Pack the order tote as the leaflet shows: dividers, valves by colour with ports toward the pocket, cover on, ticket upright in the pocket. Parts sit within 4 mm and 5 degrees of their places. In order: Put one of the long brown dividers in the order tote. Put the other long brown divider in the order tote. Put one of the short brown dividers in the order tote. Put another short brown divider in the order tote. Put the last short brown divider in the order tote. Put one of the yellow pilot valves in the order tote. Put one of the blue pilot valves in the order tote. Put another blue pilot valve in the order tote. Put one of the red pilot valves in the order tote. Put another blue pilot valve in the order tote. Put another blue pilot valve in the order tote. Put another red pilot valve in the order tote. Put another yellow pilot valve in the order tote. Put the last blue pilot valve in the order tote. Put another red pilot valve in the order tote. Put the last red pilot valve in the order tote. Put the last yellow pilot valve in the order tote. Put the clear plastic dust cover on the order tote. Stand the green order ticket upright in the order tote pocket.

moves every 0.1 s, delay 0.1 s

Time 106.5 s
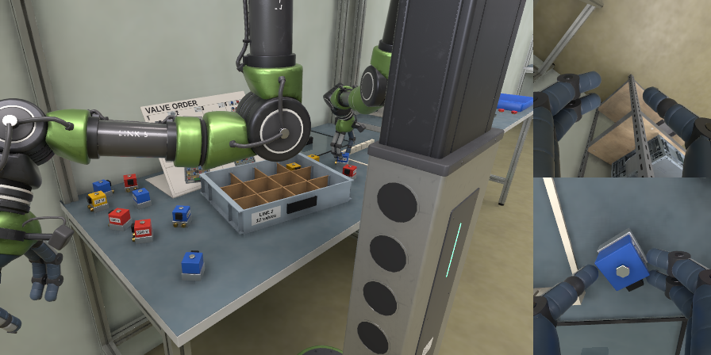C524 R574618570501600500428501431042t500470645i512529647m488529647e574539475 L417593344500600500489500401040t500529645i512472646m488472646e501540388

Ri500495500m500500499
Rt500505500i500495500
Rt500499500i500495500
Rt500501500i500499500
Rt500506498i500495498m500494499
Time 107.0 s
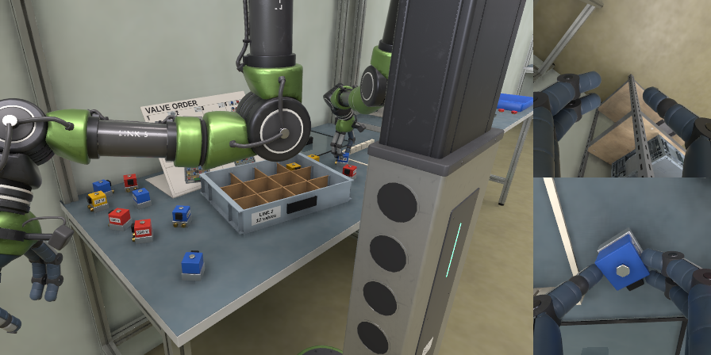C524 R574618570501600500428501431039t500472645i512526647m488530646e574539475 L417593344500600500489500401040t500529645i512472646m488472646e501540388

Rt500512497i500492498m500491499
Ri500491497
R501497499t500511497i500490498m500493499
R501487499i500489497
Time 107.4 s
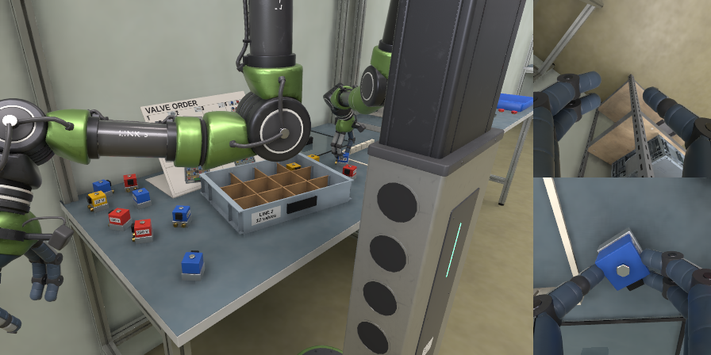C524 R574618570501600500428501431035t500474645i512525647m488527646e574539475 L417593344500600500489500401040t500529645i512472646m488472646e501540388

R499473499500502500500m500493498
R491457498500510500500
R479449496500520501500t500511497m500492498
R460457492500532501500t500513496i500488496m500491498
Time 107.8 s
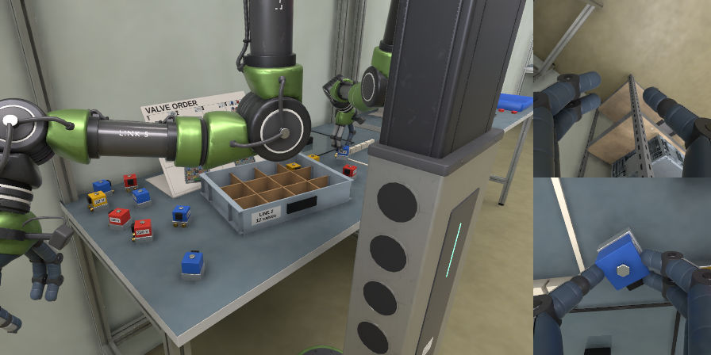C524 R571606569500600501421501438034t500475645i512525647m488527646e574539474 L417593344500600500489500401040t500529645i512472646m488472646e501540388

R443472489500541501500t500515496i500486496m500490498
R431486488501548502500t500515495m500489497
R427492492502550504500
R427494499506549508500
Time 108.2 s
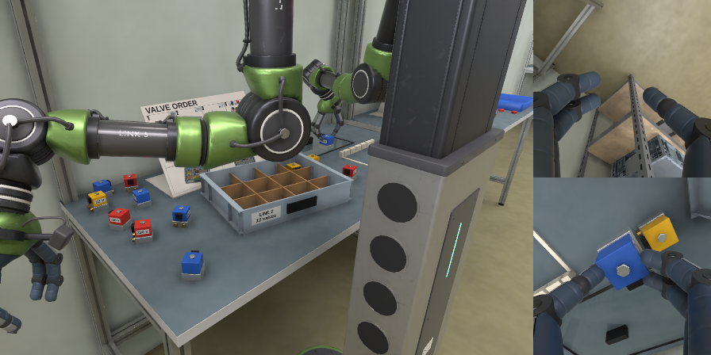C524 R550599566498600503401499485033t500475645i512525646m488526646e567537482 L417593344500600500489500401040t500529645i512472646m488472646e501540388

R428494507509545512500
R430495511511544517500
R431495512510544520500
R434496507507547522500
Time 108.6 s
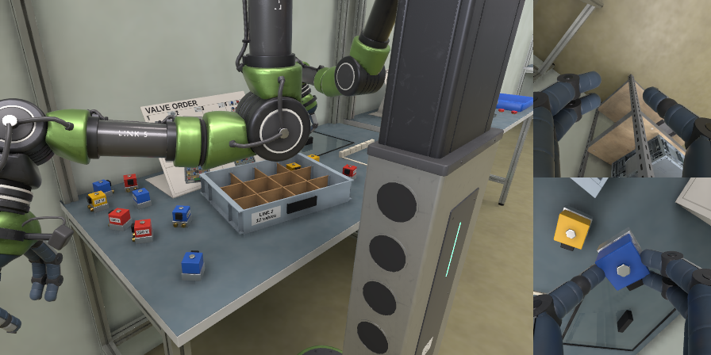C524 R525598570487597519409481536033t500475645i512525646m488526646e559534491 L417593344500600500489500401040t500529645i512472646m488472646e501540388

R439496499503550522500
R446496488497552521500
R453495478491553518500
R460495466485553514500
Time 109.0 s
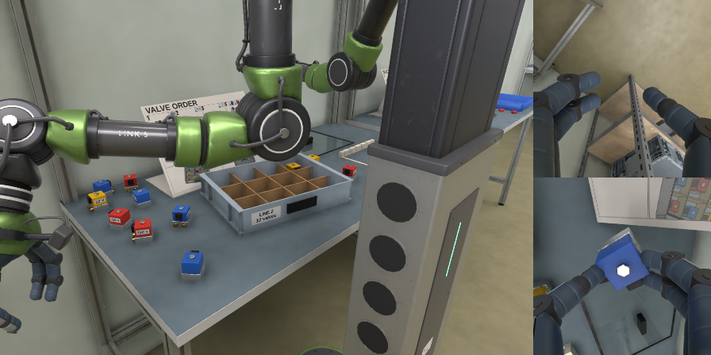C524 R505597568479593530452463580033t500475645i512525646m488526646e556532493 L417593344500600500489500401040t500529645i512472646m488472646e501540388

R466496456480552510500
R474496445476550505500
R480496436474547501500
R482495431475546497500
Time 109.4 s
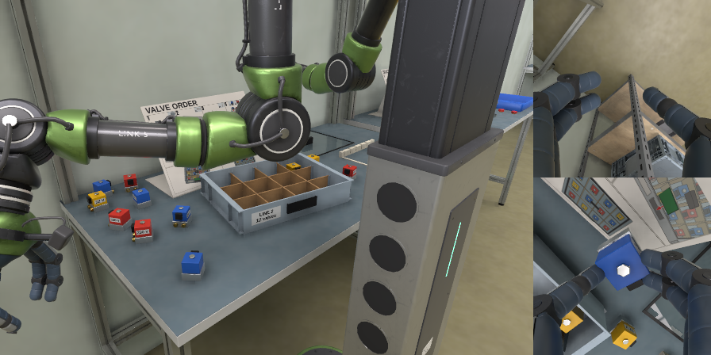C524 R495595551487598517509484598033t500475645i512525646m488526646e555533489 L417593344500600500489500401040t500529645i512472646m488472646e501540388

R480495429477547495500
R473494432483550496500
R465495436488553498500
R459495439492555499500
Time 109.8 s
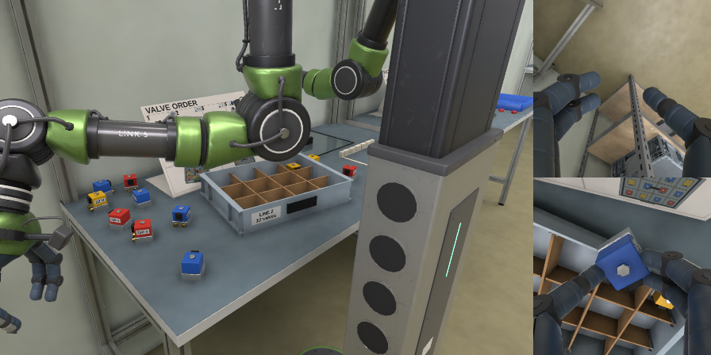C524 R486594528497600501562501578033t500475645i512525647m488526646e559537479 L417593344500600500489500401040t500529645i512472646m488472646e501540388

R456495441495555500500
R457496443497550501500
R461499447498544502500
R471506459498534502500
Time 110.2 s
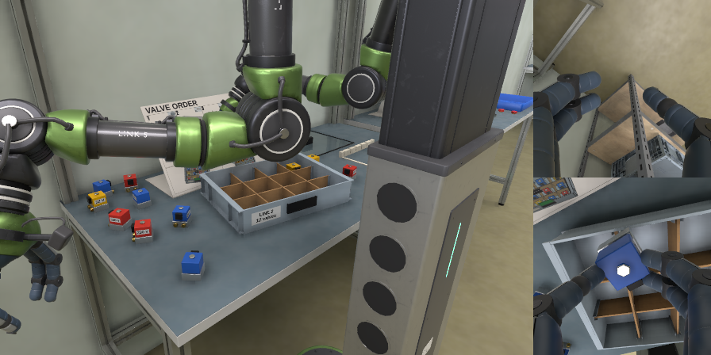C524 R471593509498600498595503530033t500475645i512525647m488526646e563539470 L417593344500600500489500401040t500529645i512472646m488472646e501540388

R481513472499524502500
R491512486499513502500
hold
R500501499500502501500
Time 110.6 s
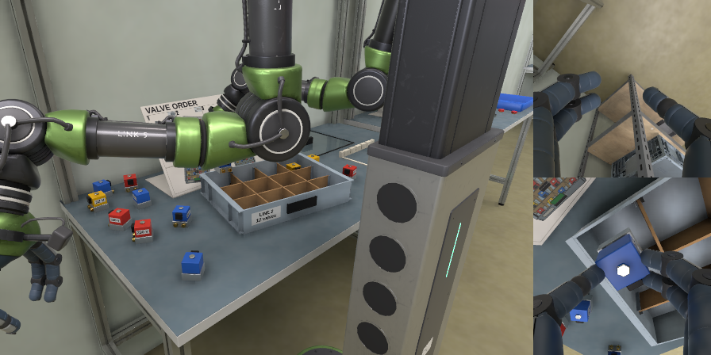C524 R466597502496600497600504509033t500475645i512525647m488526646e564539468 L417593344500600500488500401040t500529645i512472646m488472646e501540388

R501499499
hold
hold
R501504498
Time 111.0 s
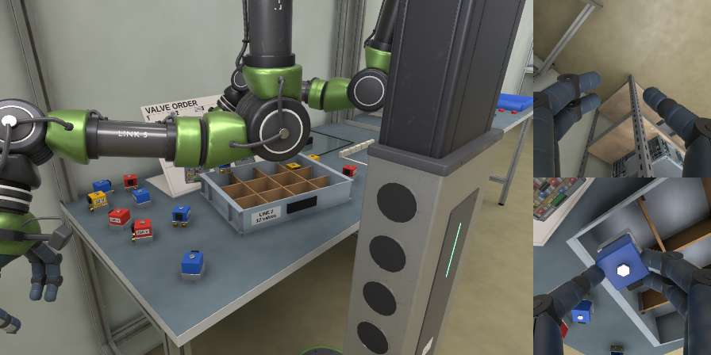C524 R466597502496600497600505508033t500475645i512525647m488526646e564539467 L417593344500600500489500401040t500529645i512472646m488472646e501540388

R501510497
R501521497
R501530498
R501536499
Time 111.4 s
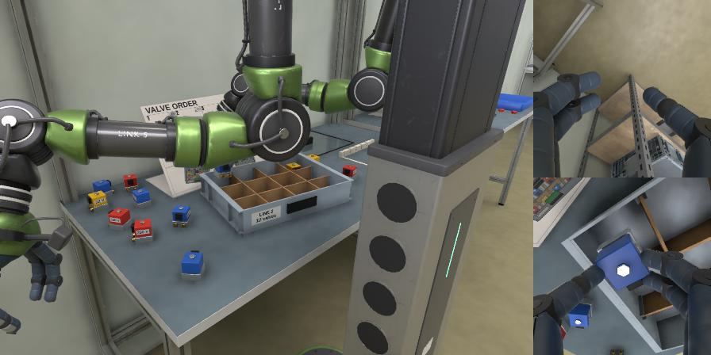C524 R466603501496600497600504508033t500475645i512525647m488526646e564539467 L417593344500600500489500401040t500529645i512472646m488472646e501540388

R501536500
R501529500
R502520500
R502512500
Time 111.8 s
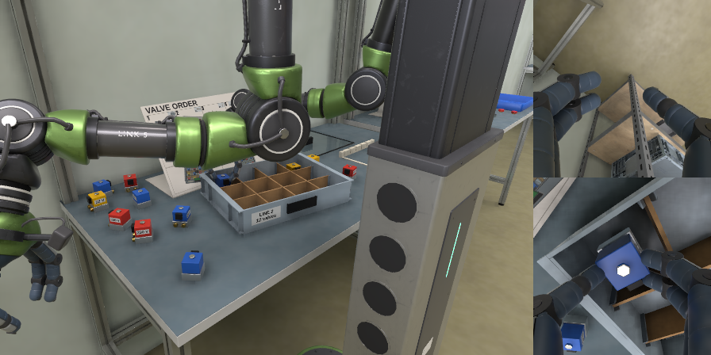C524 R466614501496600497600504508033t500475645i512525647m488526646e562539468 L417593344500600500489500401040t500529645i512472646m488472646e501540388

R502506500
R501503500
hold
hold
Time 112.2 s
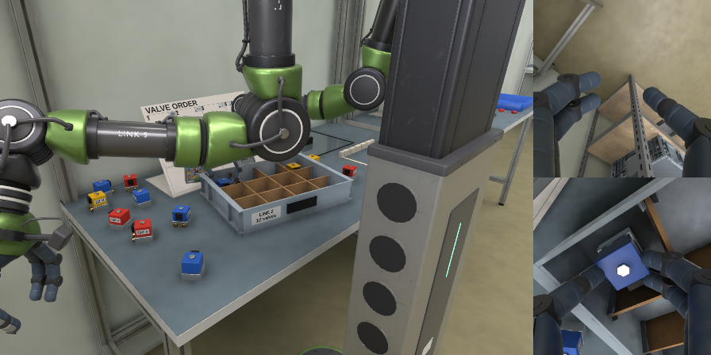C524 R466616501496600497600505508033t500475645i512525647m488526646e561539468 L417593344500600500489500401040t500529645i512472646m488472646e501540388

hold
Rt500507498i500492498m500494499 L503501511500502500500t500507500i500493500m500493500
R501498499t500499500i500499500m500499500 L504503525500505500500
R501497500t500499500i500502500m500502500 L507506544500510500500
R501495500t500498500i500503500m500503500 L507507558500513500500
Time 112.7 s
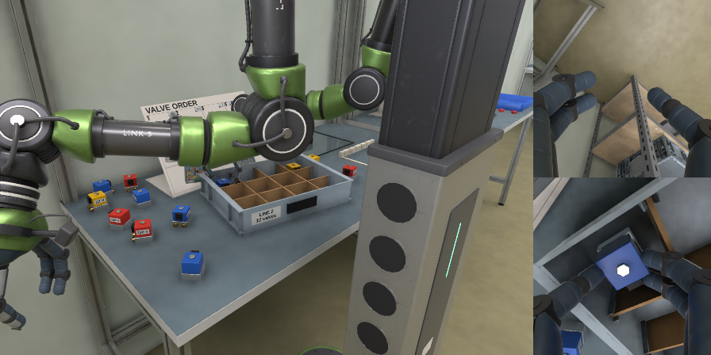C524 R466616501496600497600505508036t500474645i512526647m488527646e561539468 L417594351500600500483500401051t500535645i512466646m488466646e505540388

R502484500t500498500 L505509567500517500500
R506473501499501500500 L499510569501519500500
R522466508499504500500t500498500i500502500m500500499 L491510569501521500500
R541466516500508499500t500498500m500500501 L486510568501522500500
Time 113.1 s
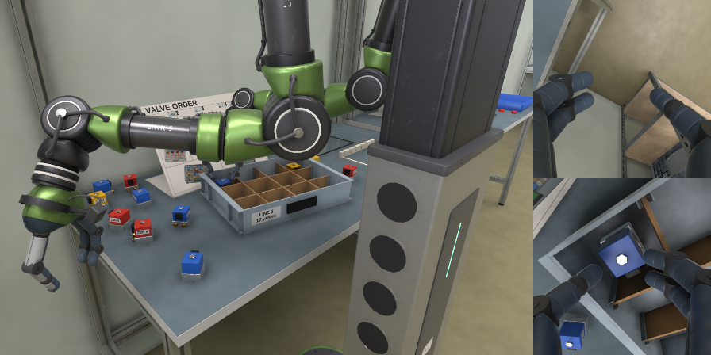C524 R468609502495600497600505507040t500472645i512528647m488529646e565539467 L418597374500600499463499407053t500535645i512465646m488465646e510539385

R559474522500511499500t500498501 L488510569501523500500
R569483525500512499500t500498501m500501501 L495509570502523500500
R574491527500513499500 L508508567502524500500
R575493528500514498500 L522507562502524500500
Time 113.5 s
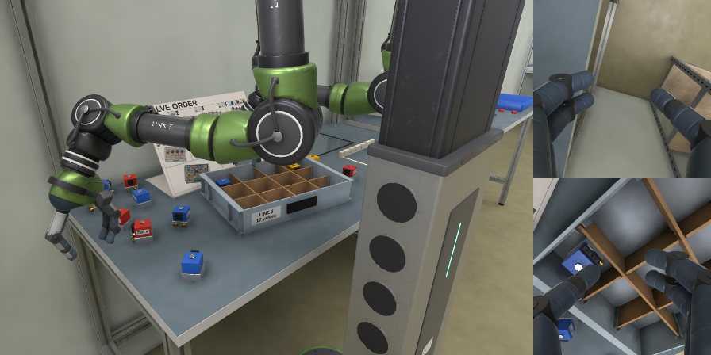C524 R489601510495600497600504493043t500469646i512530647m488530647e579540459 L415601398500600499439499421053t500536645i512465646m488465646e507539382

R574494528500516498500 L541507546501524500500
R574494528500517498500 L556506529501523500500
R574494528500517498500 L566505510501522500500
R575494527501517498500 L570504498502520500500
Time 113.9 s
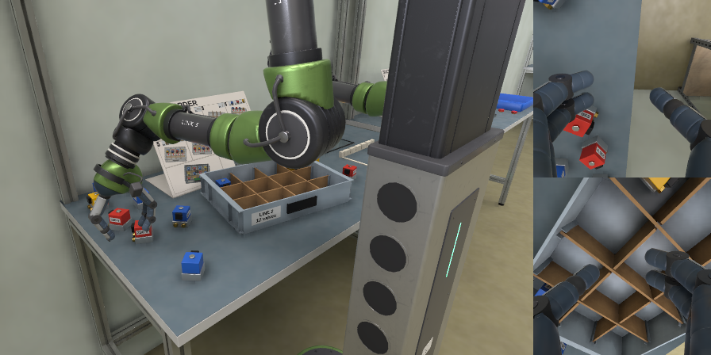C524 R514599519496600497597503474043t500469646i512530647m488530647e586539448 L432603410500600499420499441053t500536645i512465646m488465646e516537372

R574494527501517498500 L568504490501518500500
R574494527501517497500 L563504489501515500500
R574494528501517497500 L551504492501512499500
R574494529501517497500 L537504496501508499500
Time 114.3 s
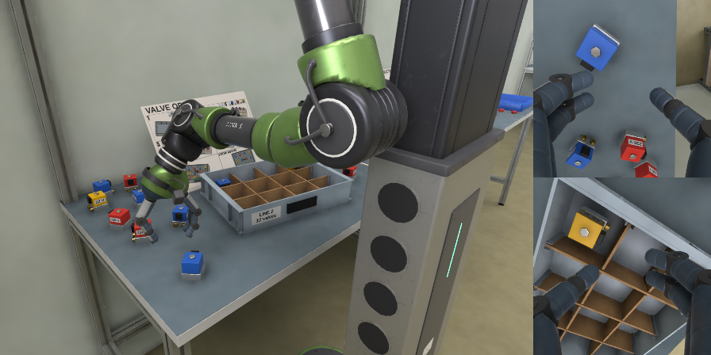C524 R540597529497600499589502455043t500469646i512530647m488530647e583537440 L454604407499600500410499457053t500536645i512465646m488465646e526529352

R574495529500517498500 L521503499
R573494529500516498500 L510501500
R574495529500515498500
R574494528501514498500
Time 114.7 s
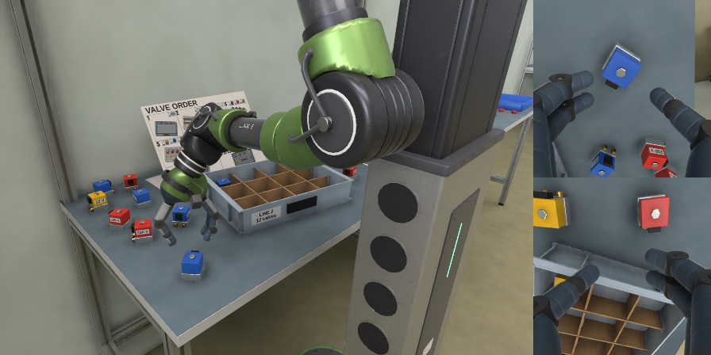C524 R568595539498600499578501437043t500469646i512530647m488530647e575538442 L459605407500600500408500460053t500536645i512465646m488465646e524526347

R571495527501512498500
R566495525500511498500
R554496520500508498500
R541497515500506498500
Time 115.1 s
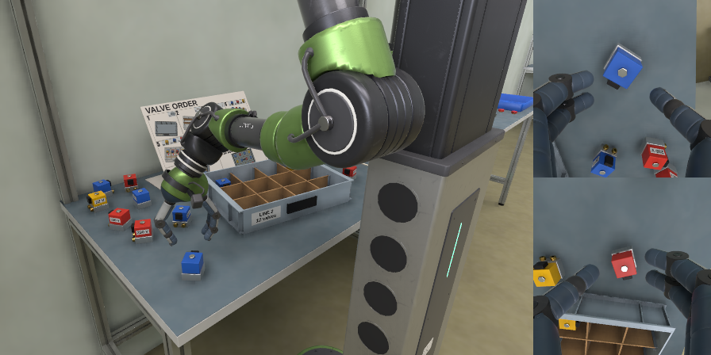C524 R587593547499600500570501429043t500469646i512530647m488530647e573540453 L459605407500600500408500460053t500536645i512465646m488465646e525526347

R524498509
hold
hold
L500500499500501500500
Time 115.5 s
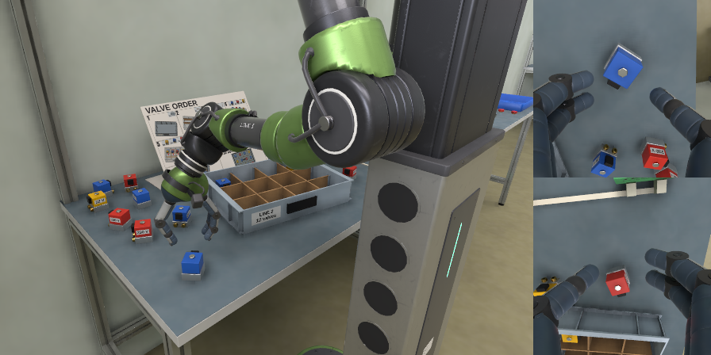C524 R593593549500600500568500427043t500469646i512530647m488530647e574540456 L459605407500600500408500460053t500536645i512465646m488465646e525526347

hold
hold
L500500500
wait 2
R499499500 L499500500
hold
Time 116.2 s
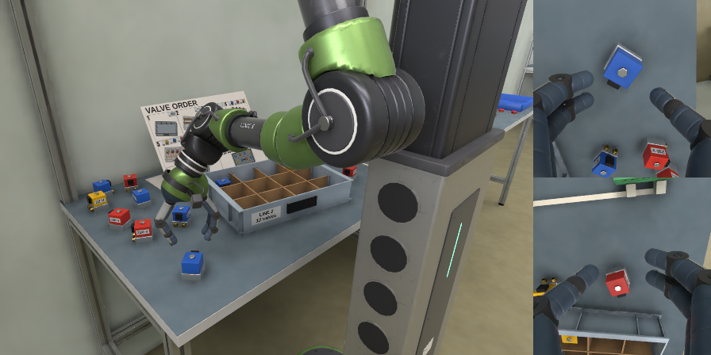C524 R593593549500600500568500427043t500469646i512530647m488530647e574540456 L459605407500600500408500461053t500536645i512465646m488465646e525526347

hold
L500500500
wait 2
L501505499
L501511499500499500500
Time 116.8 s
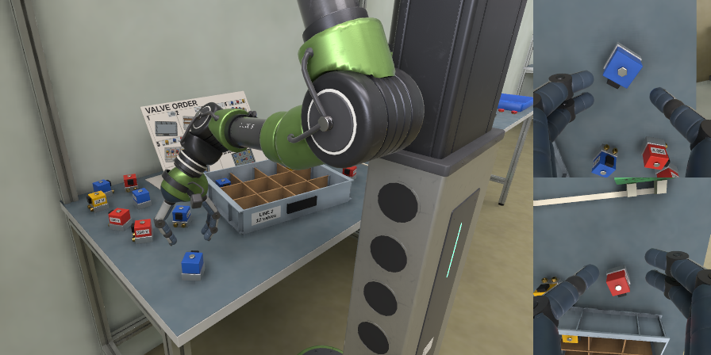C524 R593593549500600500568500427043t500469646i512530647m488530647e574540456 L459605407500600500408500461053t500536645i512465646m488465646e524526347

L501518499
L500521500
L500523499
L500523499
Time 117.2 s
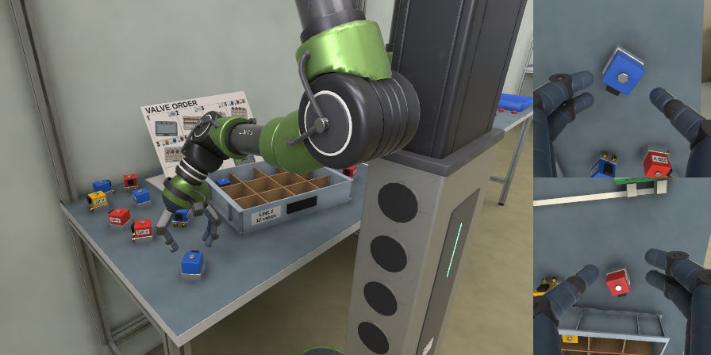C524 R593593549500600500568500427043t500469646i512530647m488530647e574540456 L459611407500600500408500460053t500536645i512465646m488465646e523528348

L500519499
R500500499 L500514500
hold
hold
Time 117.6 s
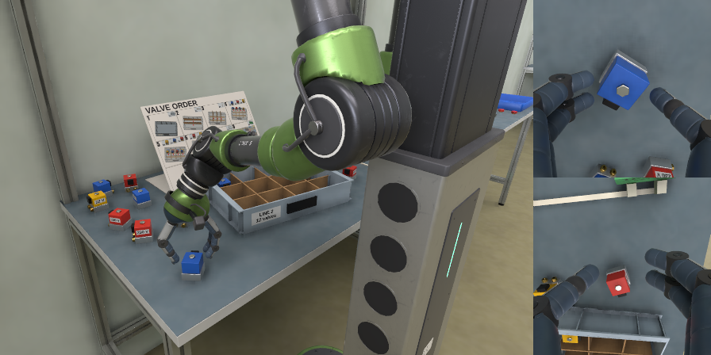C524 R593593549500600500568500427043t500469646i512530647m488530647e574540456 L459617407500600500408500460053t500536645i512465646m488465646e522529350

L500501499
hold
L500500499
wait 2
Lt500496500i500504500m500504500
Lt500495500i500505500m500505500
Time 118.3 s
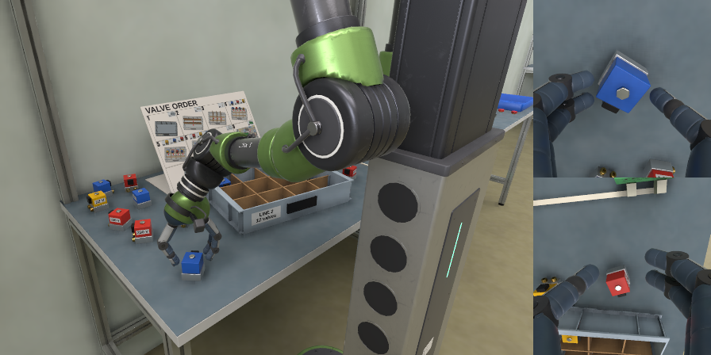C524 R593593549500600500568500427043t500469646i512530647m488530647e574540456 L459618407500600500408500460052t500535645i512466646m488466646e522529350

hold
Lt500495500i500505500m500505500
Lt500496500i500505500m500505500
Lt500496500i500505500m500505500
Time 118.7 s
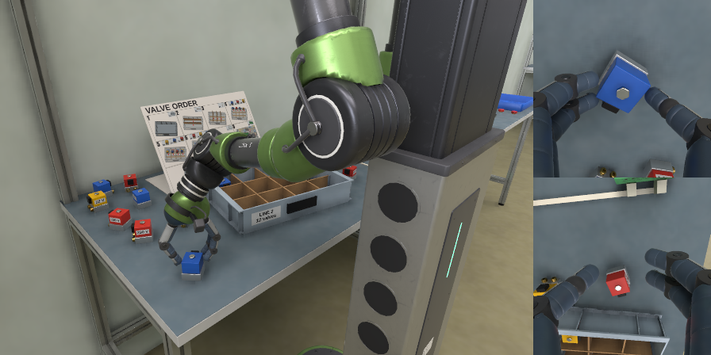C524 R593593549500600500568500427043t500469646i512530647m488530647e574540456 L459618407500600500408500460041t500529645i512472646m488471647e522529350

Lt500501500i500505500m500499500
Lt500501500i500505500m500499500
Li500505500
Lt500498500i500501500m500502500
Lt500492499i500505499m500506499
Lt500490498i500506498m500508498
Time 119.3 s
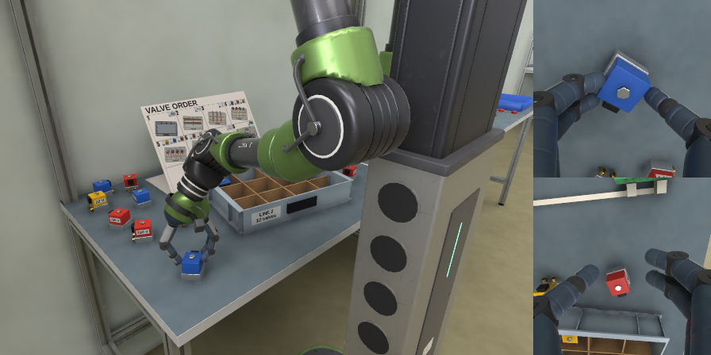C524 R593593549500600500568500427043t500469646i512530647m488530647e574540456 L459618407500600500408500460039t500530645i512476647m488471647e522529350

L500498500t500490497i500507497
L500487501500497500500t500490497i500509497m500507498
L500475506500491500500
L500466523500479500500t500489497i500511497m500509498
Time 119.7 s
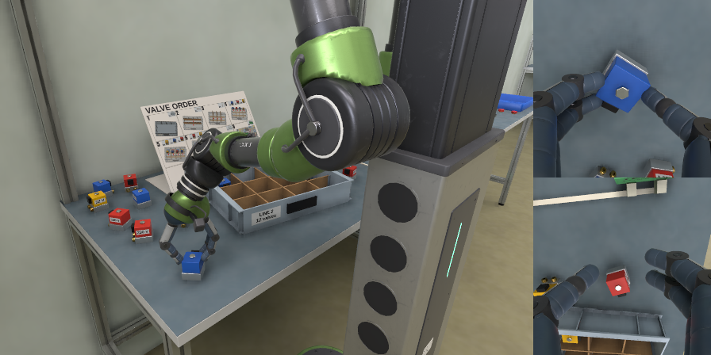C524 R593593549500600500568500427043t500469646i512530647m488530647e574540456 L459616407500600500409500459035t500527645i512476646m488474646e522528349

L500464544501468500500i500512497
L500469562503461500500t500487497i500513497m500510498
L499477571505460500500t500486496i500514496m500510498
L495484575509465501500t500485496m500511498
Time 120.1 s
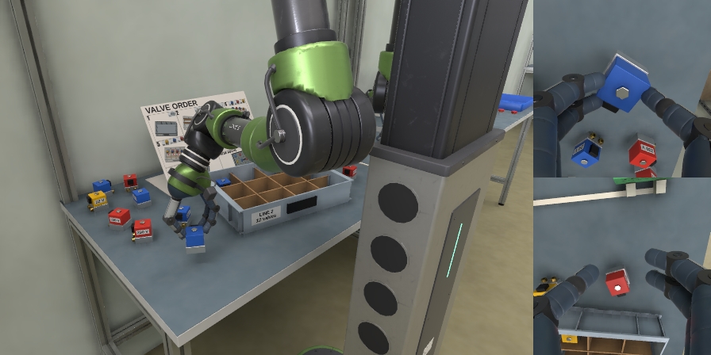C524 R593593549500600500568500427043t500469646i512530647m488530647e574540456 L459605422499600502430501429034t500527645i512477646m488475646e508535359

R500500500 L491488576513471502500i500515495m500511497
L489489575517475502500
L490490574519475501500
L492490574521472499500
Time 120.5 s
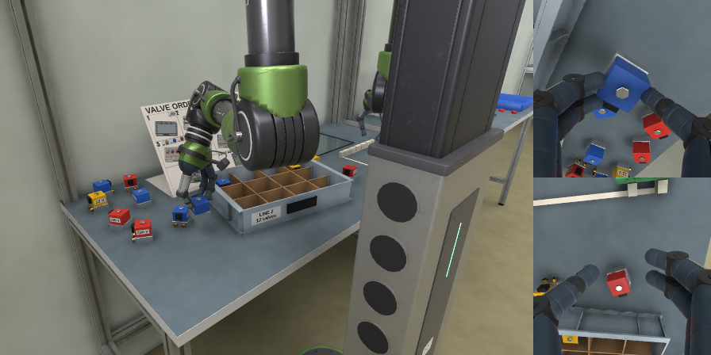C524 R593593549500600500568500427043t500469646i512530647m488530647e574540456 L456601448493598517459512410034t500526645i512477646m488475646e499540377

L496491574522467497500
L501490572522460492500
L507490568520454488500
L513490559516449483500
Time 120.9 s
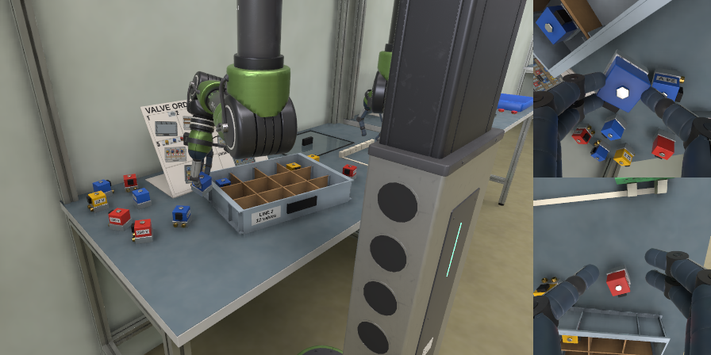C524 R593593549500600500568500427043t500469646i512530647m488530647e574540456 L455598475486592537499537407034t500527645i512477646m488475646e493540392

L519490549511447479500
L526490538505447476500
L531490528499448474500
L537490518491449474500
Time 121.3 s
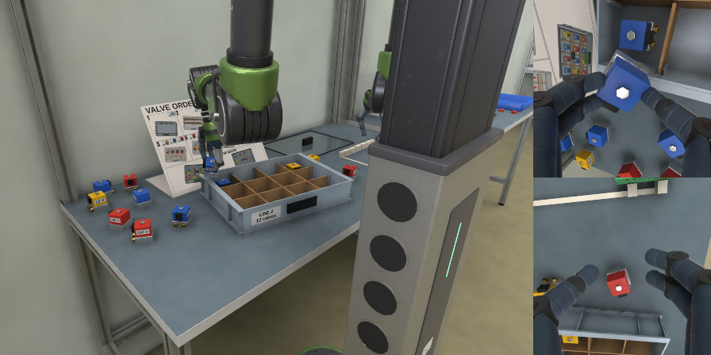C524 R593593549500600500568500427043t500469646i512530647m488530647e574540456 L462595492484591537561539431034t500527645i512477646m488475646e489538403

L541490510485450475500
L545489509482450478500
L547489514482448482500
L547488527486446487500
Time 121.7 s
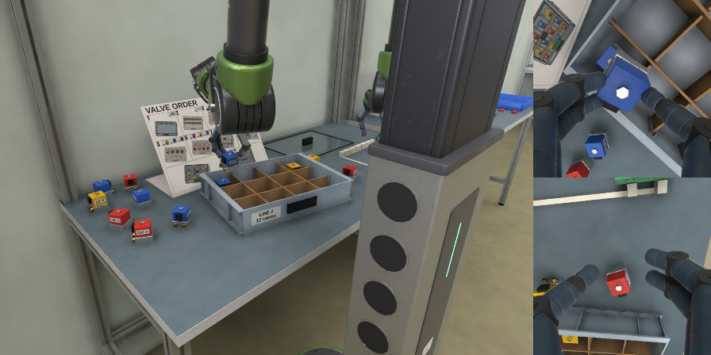C524 R593593549500600500568500427043t500469646i512530647m488530647e574540456 L476592496494599514597509477034t500527645i512477646m488475646e488536411

L547488539491444491500
L547488550496444495500
L547491556499445497500
L544502553501450499500
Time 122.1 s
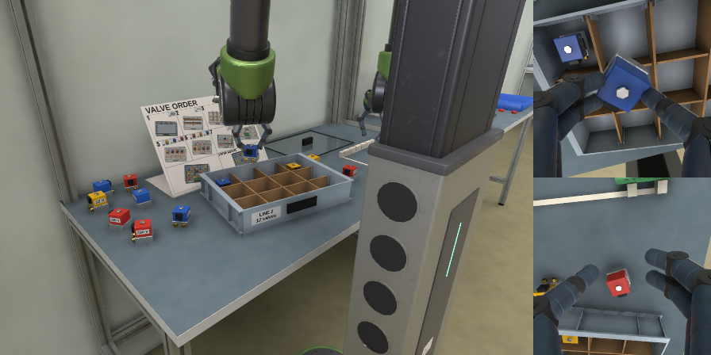C524 R593593549500600500568500427043t500469646i512530647m488530647e574540456 L492588509499600499591501541034t500527645i512477646m488475646e491534419

L538514546502457500500
L526523530502468500500
L514525515502477500500
L505519504502487500500
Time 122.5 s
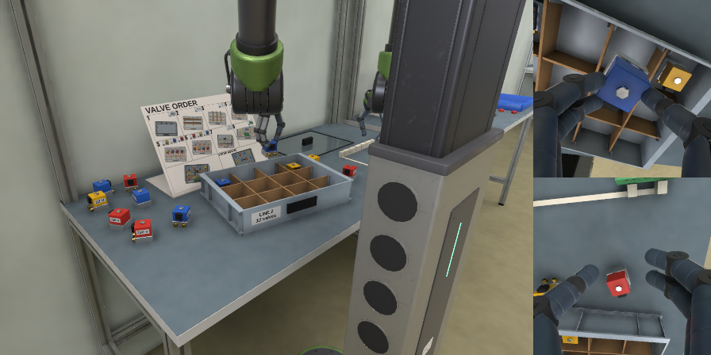C524 R593593549500600500568500427043t500469646i512530647m488530647e574540456 L505593524500600498562501579034t500527645i512477646m488475646e495532425

hold
hold
hold
hold
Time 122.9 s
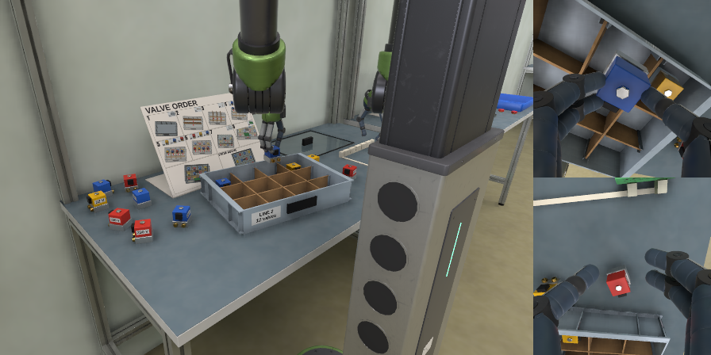C524 R593593549500600500568500427043t500469646i512530647m488530647e574540456 L505597525501600500555500583034t500527645i512477646m488475646e495532424

hold
hold
hold
L499498497
